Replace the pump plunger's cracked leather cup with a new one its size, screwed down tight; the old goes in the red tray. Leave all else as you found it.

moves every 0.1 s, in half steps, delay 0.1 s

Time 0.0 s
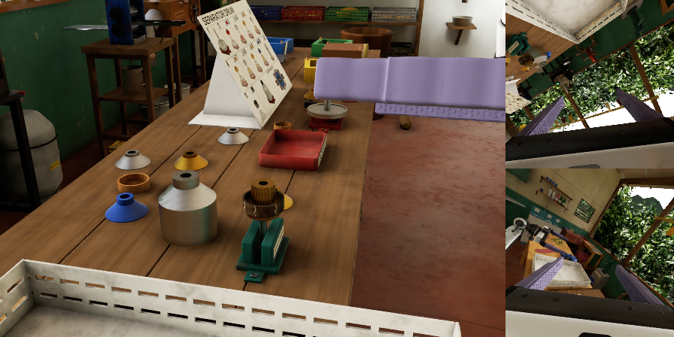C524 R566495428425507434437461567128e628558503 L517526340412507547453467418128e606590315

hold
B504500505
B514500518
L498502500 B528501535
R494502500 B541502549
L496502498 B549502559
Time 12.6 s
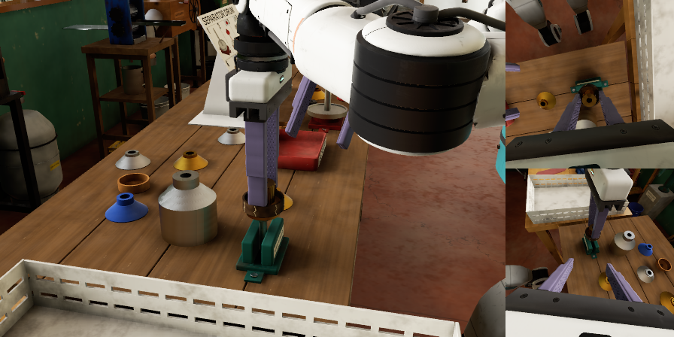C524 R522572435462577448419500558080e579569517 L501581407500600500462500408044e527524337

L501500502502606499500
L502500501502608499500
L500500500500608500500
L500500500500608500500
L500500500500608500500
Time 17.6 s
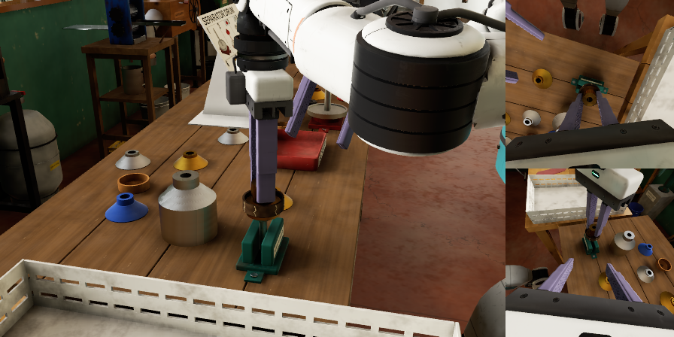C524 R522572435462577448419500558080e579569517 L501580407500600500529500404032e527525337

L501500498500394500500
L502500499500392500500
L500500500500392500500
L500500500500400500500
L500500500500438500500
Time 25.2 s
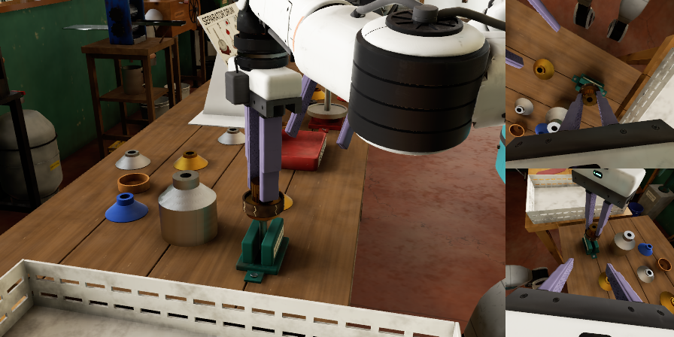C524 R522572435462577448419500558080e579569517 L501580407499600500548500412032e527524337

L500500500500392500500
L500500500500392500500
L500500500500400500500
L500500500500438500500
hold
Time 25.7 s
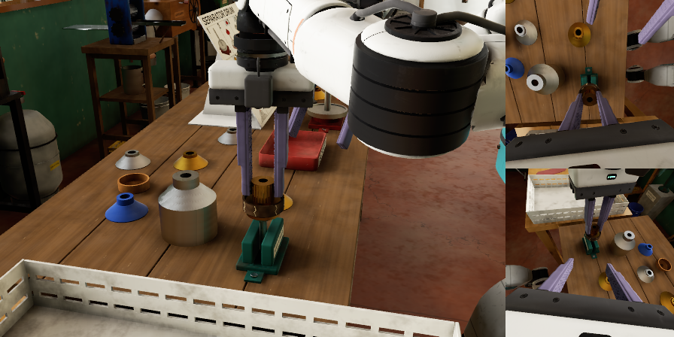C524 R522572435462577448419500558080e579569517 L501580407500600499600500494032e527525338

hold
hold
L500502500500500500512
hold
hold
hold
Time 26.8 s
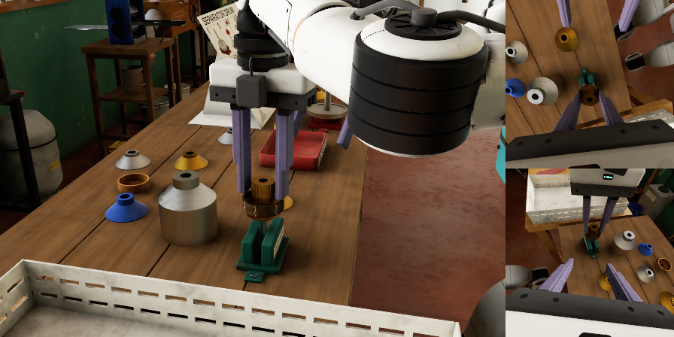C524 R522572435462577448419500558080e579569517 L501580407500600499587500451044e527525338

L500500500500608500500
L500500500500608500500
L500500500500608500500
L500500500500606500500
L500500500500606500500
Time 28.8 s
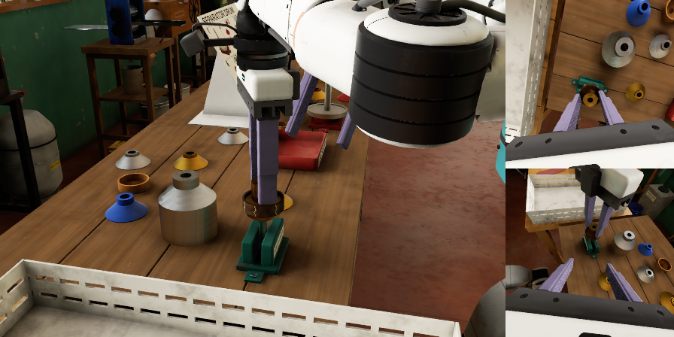C524 R522572435462577448419500558080e579569517 L501580407500600500492500600044e527523337

L500500500500606500500
L500500500500606500500
L500500500500608500500
L498500501500584500500
L498500501500540500500
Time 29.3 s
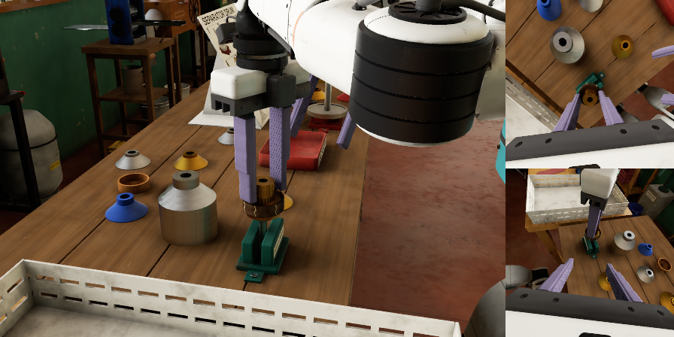C524 R522572435462577448419500558080e579569517 L501580407501600500580500560044e527523337

hold
hold
L500500500498498501460
L500500500498500501460
L500500500500500500460
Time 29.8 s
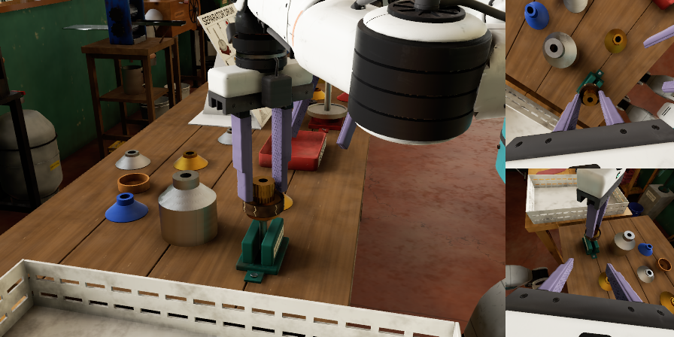C524 R522572435462577448419500558080e579569517 L501580407500600499585500552044e527522337

hold
L500500500500500500466
hold
L499500498501474502500
L499498498501432502500
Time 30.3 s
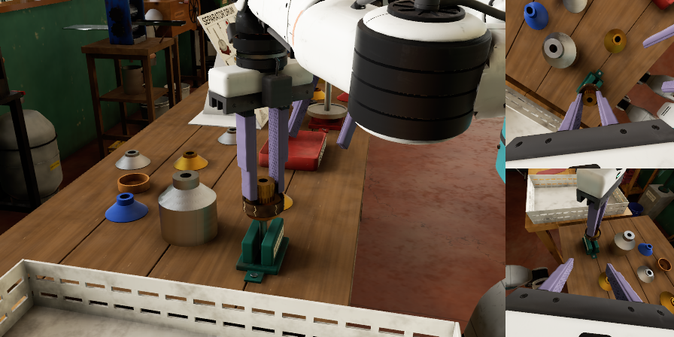C524 R522572435462577448419500558080e579569517 L501580407500600500584500554032e527522337

L499498498500402500500
L499498498500392500500
L499498498500392500500
L499498498500392500500
L499498498500392500500
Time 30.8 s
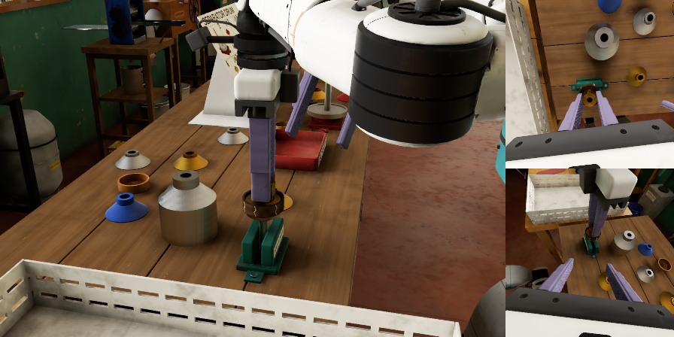C524 R522572435462577448419500558080e579569517 L501580407500600500507500600032e527523337

L499498498500392500500
L499500498500392500500
L499500498500392500500
L499500498500392500500
L499500498500392500500
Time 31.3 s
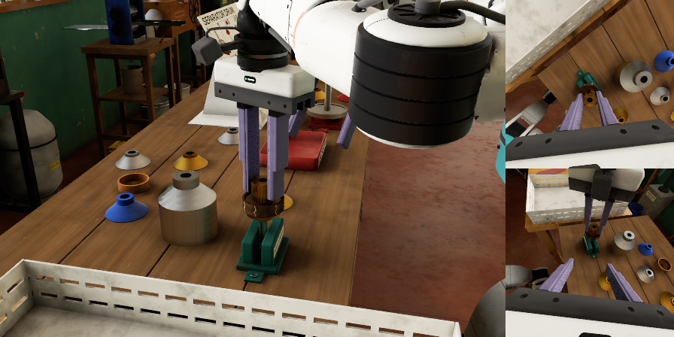C524 R522572435462577448419500558080e579569517 L501580407500600500418500557032e527523337

L499500498500392500500
L499500498500392500500
L499500498500392500500
L499500498500390500500
L499500498500390500500
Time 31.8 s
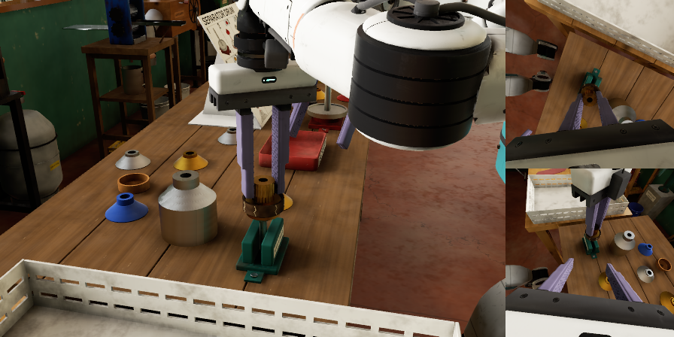C524 R522572435462577448419500558080e579569517 L501580407500600500409500459032e527523337

L499500498500392500500
L499500498500394500500
L499500498500392500500
L499500498500392500500
L499500498500392500500
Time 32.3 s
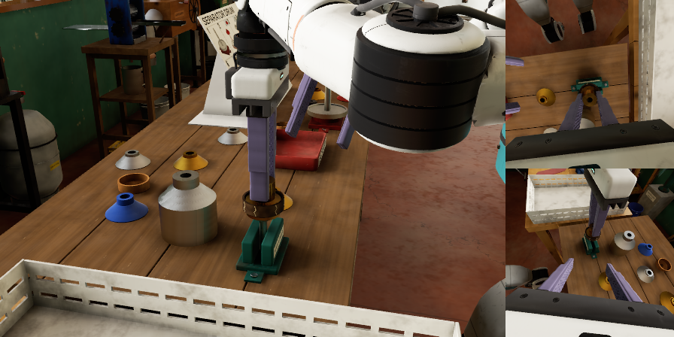C524 R522572435462577448419500558080e579569517 L501580407500600500488500401032e527524337

L499500498500392500500
L499500498500392500500
L499500498500392500500
L499500498500394500500
L499500498500394500500
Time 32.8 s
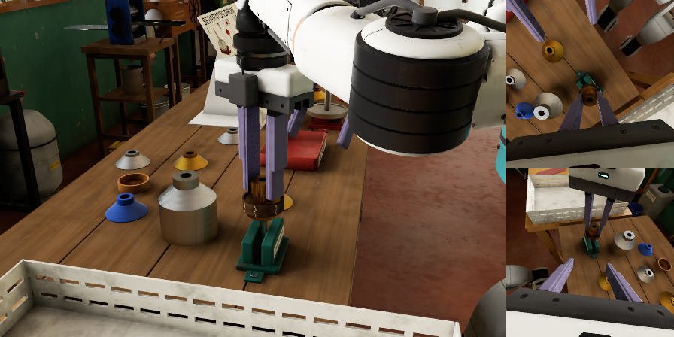C524 R522572435462577448419500558080e579569517 L501580407500600500579500439032e527525337

L499500498500392500500
L499500498500416500500
L499500498500460500500
hold
hold
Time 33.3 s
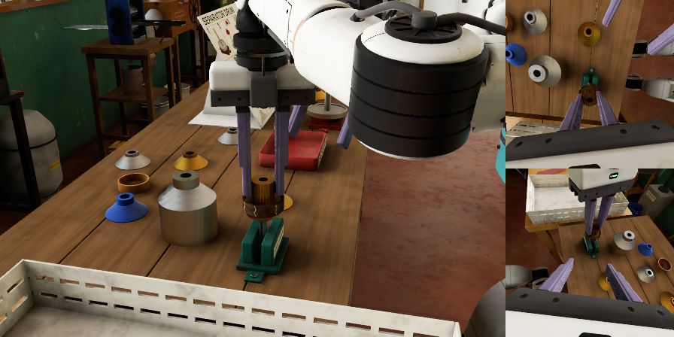C524 R522572435462577448419500558080e579569517 L501580407500600500600500503032e527525337

L499500498500500500512
hold
hold
hold
L501500502500508500500
L501500502500546500500
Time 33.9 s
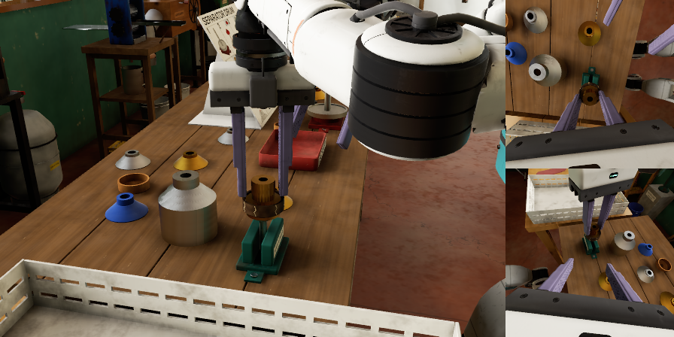C524 R522572435462577448419500558080e579569517 L501580406500600500600500503044e527525337

L501500502500588500500
L500500500500606500500
L500500500500608500500
L500500500500606500500
L500500500500606500500
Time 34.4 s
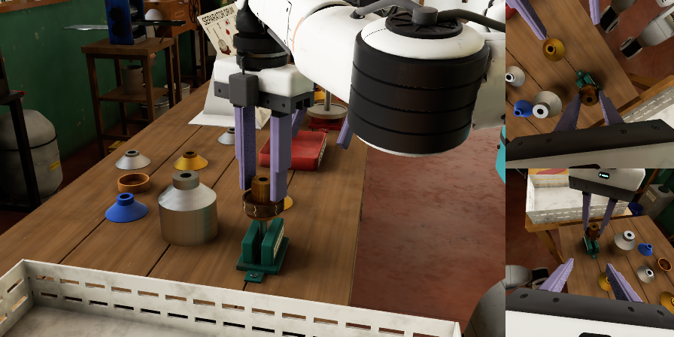C524 R522572435462577448419500558080e579569517 L501580407500600500568500426044e527525337

L500500500500608500500
L500498500500608500500
L500498500500608500500
L500500500502608499500
L500502500502606499500
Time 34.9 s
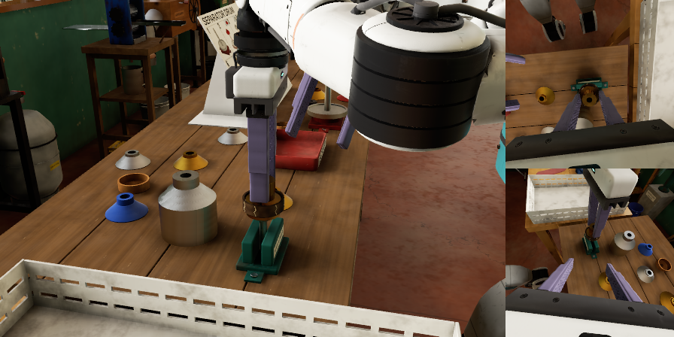C524 R522572435462577448419500558080e579569517 L501580407500600500471500404044e527524337

L500500500500606500500
L500500500500608500500
L500500500500608500500
L500500500500608500500
L500500500500608500500
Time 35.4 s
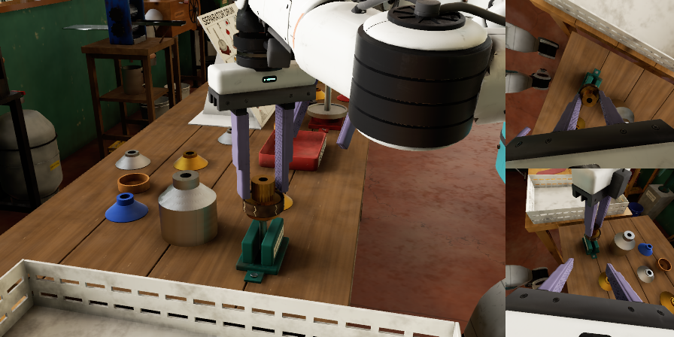C524 R522572435462577448419500558080e579569517 L501580407500600500403500475044e527523337

L500500500500606500500
L500500500500606500500
L500500500500608500500
L500500500500608500500
L500500500500608500500
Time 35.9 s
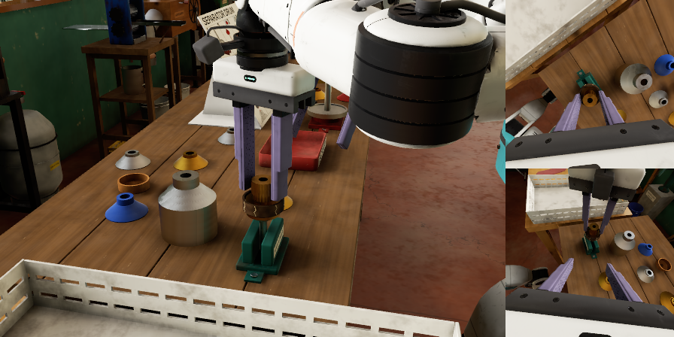C524 R522572435462577448419500558080e579569517 L501580407500600500428500570044e527523337

L500500500500606500500
L500500500500606500500
L500500500500608500500
L500500500500608500500
L500500500500608500500
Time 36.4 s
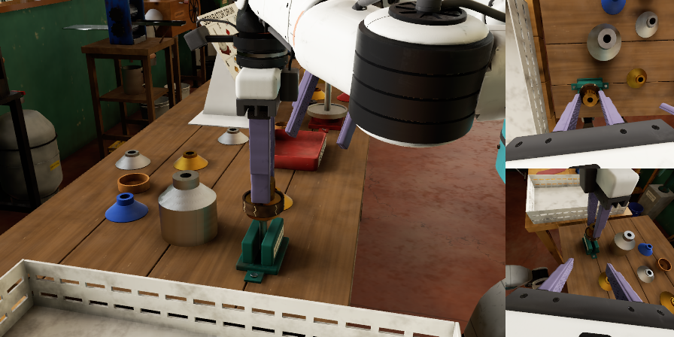C524 R522572435462577448419500558080e579569517 L501580407500600500523500597044e527523337

L500500500500608500500
L500500500498600501500
L500500500498560501500
L500500500500520500500
hold
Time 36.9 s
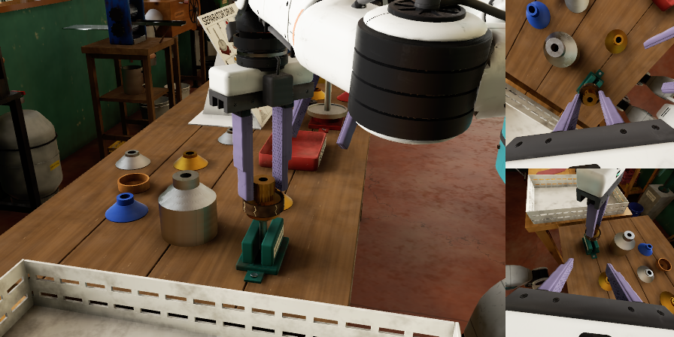C524 R522572435462577448419500558080e579569517 L501580407500600499585500553044e527522337

L500500500500500500460
L500500500500500500460
L500500500500500500460
L500500500500500500464
L498500501500492500500
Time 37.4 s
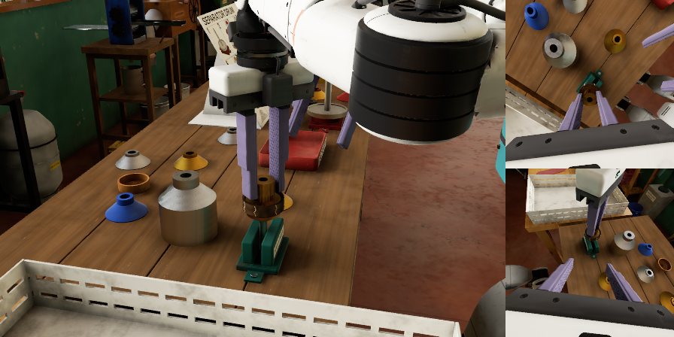C524 R522572435462577448419500558080e579569517 L501580407500600500585500552032e527522337

L498498501500454500500
L498498501500412500500
L498498501500394500500
L498498499500392500500
L498498499500392500500
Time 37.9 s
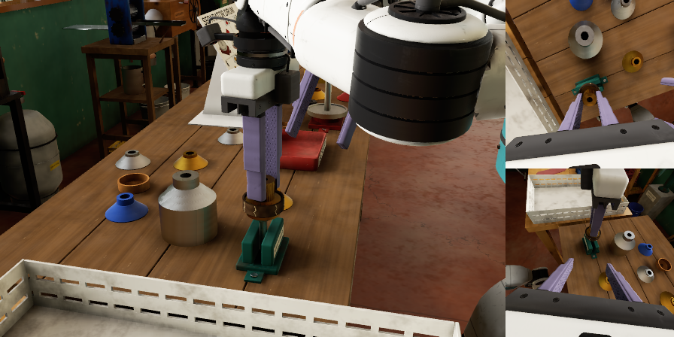C524 R522572435462577448419500558080e579569517 L501580407501600500537500593032e527523337

L498496499500390500500
L498496499500390500500
L498496499500390500500
L498496499500390500500
L497496497500392500500
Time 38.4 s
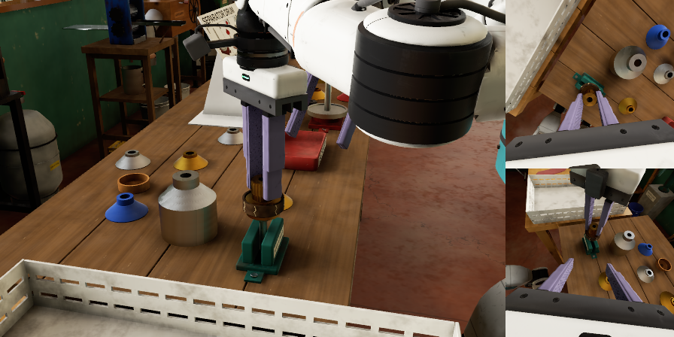C524 R522572435462577448419500558080e579569517 L501580407500600501439500580032e527523337

L499494496500392500500
L499494496498390501500
L499494496498390501500
L499494496500390500500
L499494496500390500500
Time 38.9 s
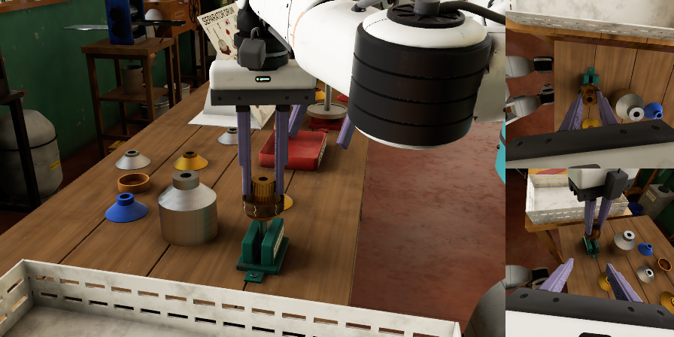C524 R522572435462577448419500558080e579569517 L501580407500600501401500489032e527523337

L501492496500390500500
L501492496500390500500
L501492496499392498500
L501492498499392498500
L501492498500390500500
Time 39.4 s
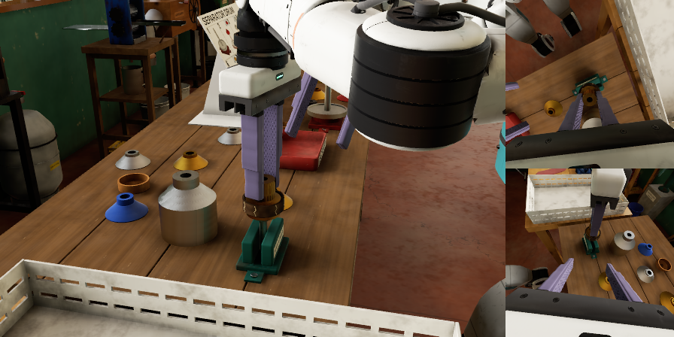C524 R522572435462577448419500558080e579569517 L501580407500600500458500409032e527523337

L501492498500390500500
R502500499 L501490498500392500500
L501490498500392500500
L501490498500390500500
L502494499500392500500
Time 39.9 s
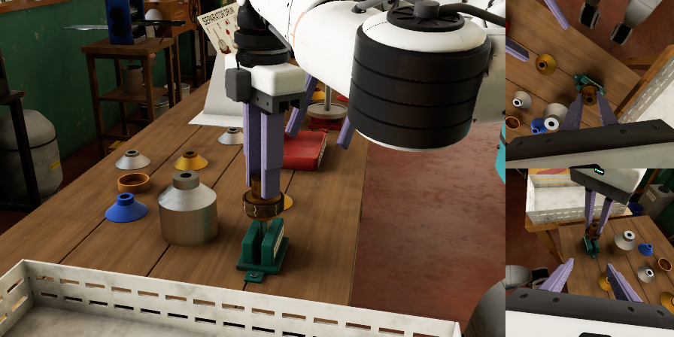C524 R522572435462577448419500558080e579569517 L501579407499600500556500417032e527523337

L500498500499394498500
L501498502499392498500
L500498500500400500500
L500498500500438500500
hold
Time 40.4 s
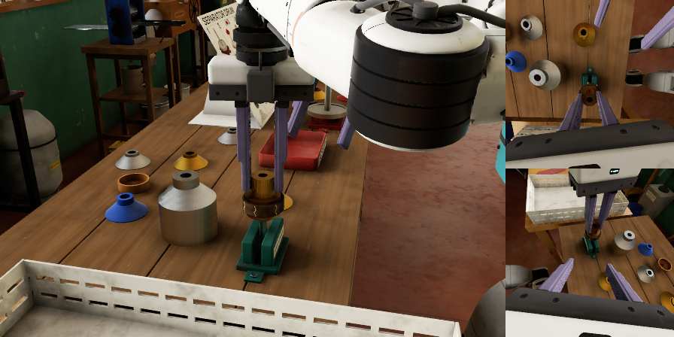C524 R522572435462577448419500558080e579569517 L501578407500600500600500499032e527524338

hold
hold
L502484499
L499468498
L484458488e500466500
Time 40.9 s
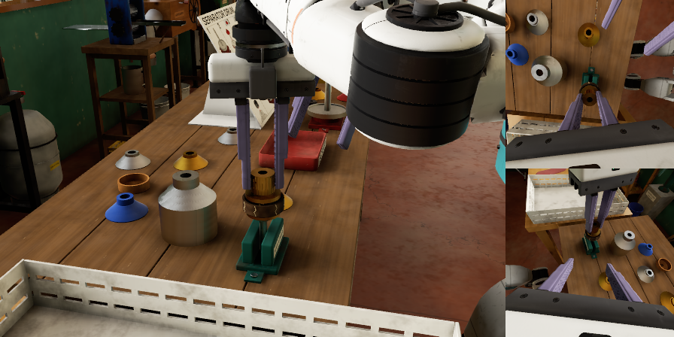C524 R522572435462577448419500558080e579569517 L501576406500600500600500502032e527523338

R499500496 L466456477e503452491
R489504485 L443470463e505466484
R479510471 L429488453501498502500
R462518451 L428498451
R450522434498502501500 L437498457
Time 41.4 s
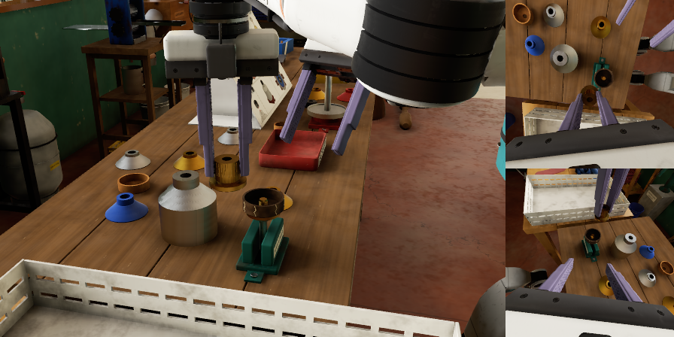C524 R518573431462577448419500558080e577569514 L488569397501600500600499503032e527515336

R445524423 L453496468
R442526420 L471496480
R449526428 L486498490
R457524442 L495498497
R469520459
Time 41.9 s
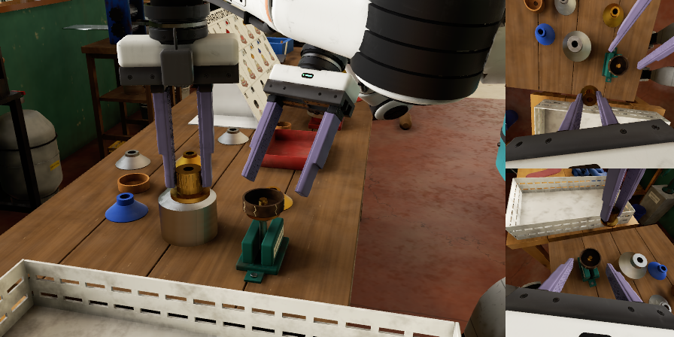C524 R504581410462577448419500559080e565571498 L478569391500600500600500503032e527515336

R479518473
R490508486
R497502497
hold
hold
hold
